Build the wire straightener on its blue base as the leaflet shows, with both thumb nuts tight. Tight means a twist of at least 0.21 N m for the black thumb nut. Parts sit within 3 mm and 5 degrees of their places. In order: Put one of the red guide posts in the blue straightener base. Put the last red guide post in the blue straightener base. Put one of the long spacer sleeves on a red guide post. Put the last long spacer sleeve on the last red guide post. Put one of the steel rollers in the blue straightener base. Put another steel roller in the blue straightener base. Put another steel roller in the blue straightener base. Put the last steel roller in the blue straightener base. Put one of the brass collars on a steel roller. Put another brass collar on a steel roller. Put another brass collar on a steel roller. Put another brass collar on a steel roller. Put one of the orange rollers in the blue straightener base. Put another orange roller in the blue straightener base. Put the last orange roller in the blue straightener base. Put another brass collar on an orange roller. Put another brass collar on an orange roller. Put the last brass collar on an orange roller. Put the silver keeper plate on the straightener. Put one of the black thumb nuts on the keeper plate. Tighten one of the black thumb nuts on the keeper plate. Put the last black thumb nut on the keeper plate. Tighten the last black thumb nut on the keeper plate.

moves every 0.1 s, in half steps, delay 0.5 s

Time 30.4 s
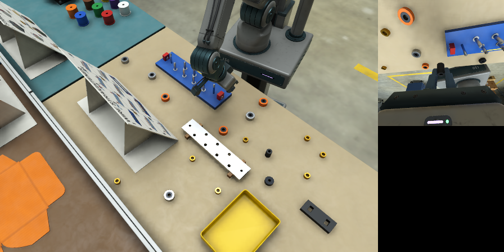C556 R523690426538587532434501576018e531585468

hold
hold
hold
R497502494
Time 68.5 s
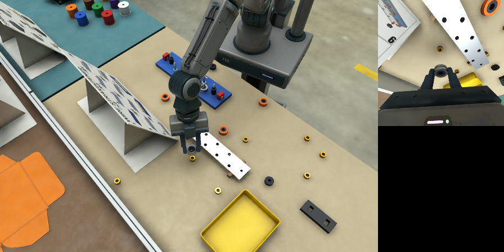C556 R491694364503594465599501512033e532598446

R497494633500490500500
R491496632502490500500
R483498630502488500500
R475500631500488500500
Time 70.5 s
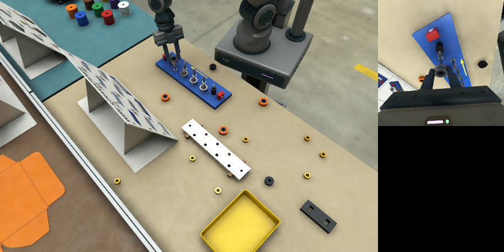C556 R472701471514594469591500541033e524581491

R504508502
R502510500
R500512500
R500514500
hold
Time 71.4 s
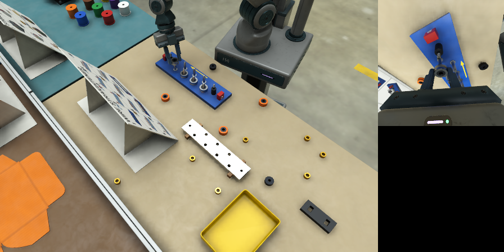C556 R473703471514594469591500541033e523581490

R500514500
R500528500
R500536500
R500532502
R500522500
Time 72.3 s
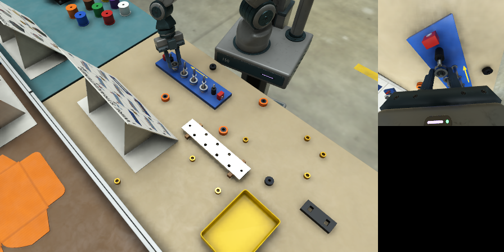C556 R473709471514594469591500541033e518584489

R502494500
R502474500
R502452500
R506442495500498502500
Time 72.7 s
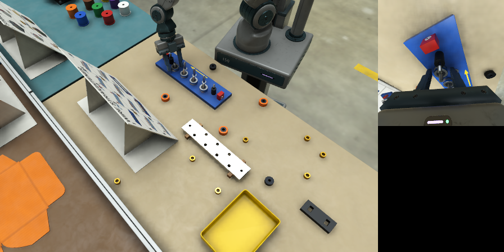C556 R473712471515594469591500541046e515585488

R514446483500494500495
R536460452500484500500
R557474422500476500500
R571484403500472500500
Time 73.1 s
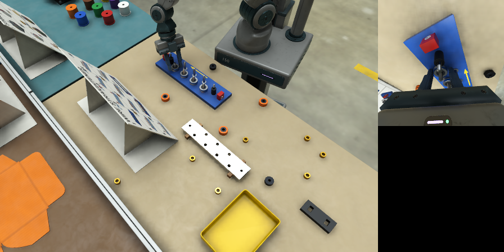C556 R473711471515594469591500541039e517584489

R576490398500470500500
R578496398500470500500
R578498396500470498500
R578500396500470498500
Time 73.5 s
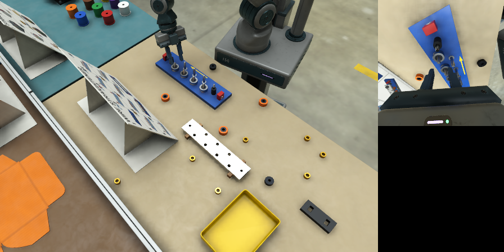C556 R476700467515594469589500546034e527580491

R578502396500470500500
R578504396500472500500
R576506396500472500500
R576508396498472498500
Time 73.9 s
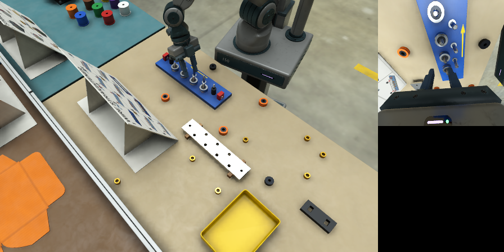C556 R492697446521594474577500563034e534578487

R576510396498472498500
R576514396500474500500
R574520398500474500500
R573532402498476500500
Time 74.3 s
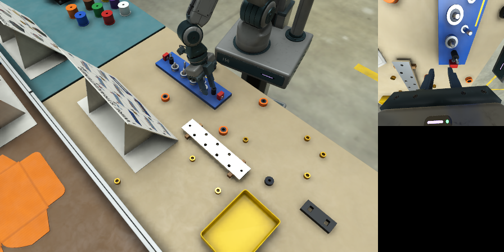C556 R508698423527594479562500579034e537579479

R564544413498480500500
R544550439498486500500
R521546468
R505528489498498498500
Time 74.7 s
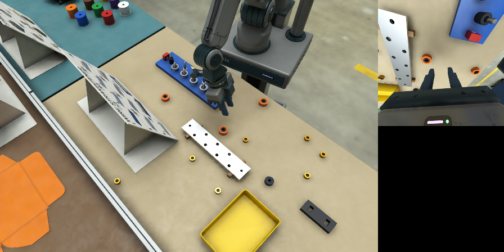C556 R524700401530594485545499589034e537584467

hold
R498500500500500500500
hold
hold
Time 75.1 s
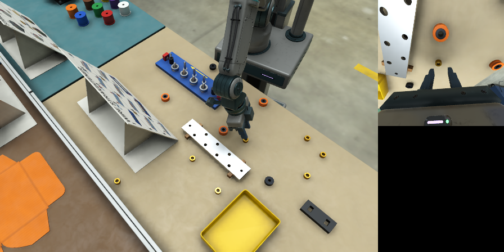C556 R538709384532594490531500595034e537592451

R498516502
R498530504
R498526502
R498510500500500500466
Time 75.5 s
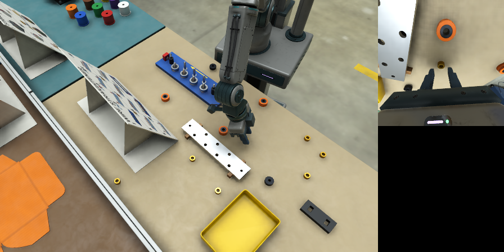C556 R539712382533594490530500595034e536595449

R500502502
hold
hold
R500496500
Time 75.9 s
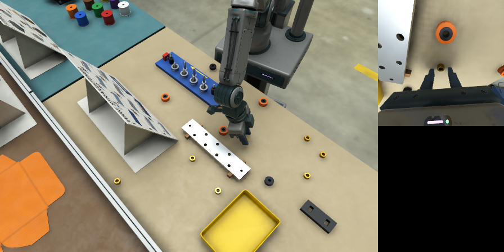C556 R538715383533594490530500595034e536596447

R498476504
R493450511
R478430538
R458426568
R443438592500498500500
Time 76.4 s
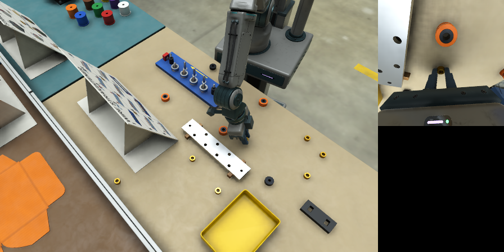C556 R538717383533594490530500595018e535597447

R438458603
R434474609500498500500
R432482611
R431488613
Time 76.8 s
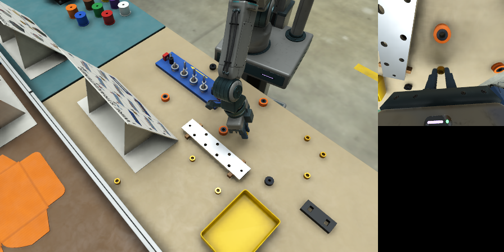C556 R536708386533594490530500595018e537592453

R432494611502498500500
R432504609
R438512603
R455520575500498500500
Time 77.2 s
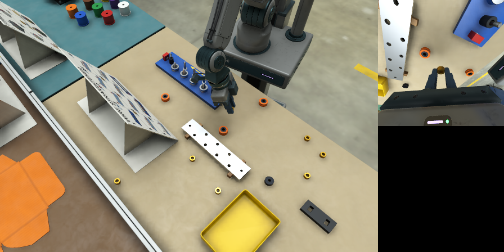C556 R524698407533594490529501596018e537583470

R474524543
R486520519
R493512509
hold
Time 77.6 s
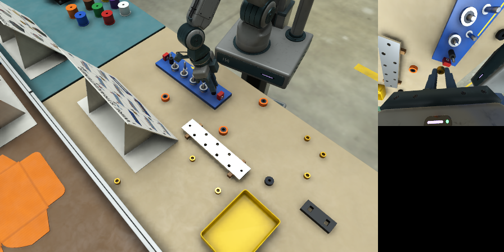C556 R509696430533594490528500596018e535579480

hold
R500500500
hold
hold
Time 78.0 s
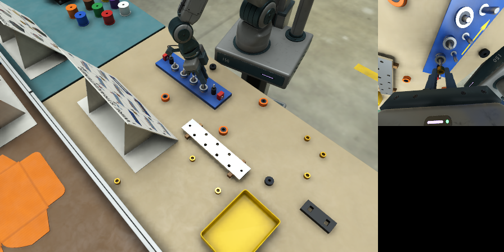C556 R503701441533594490527500596018e532580482

R500502498
R500506496
R500508496
R500510498
R500512500
R500514502
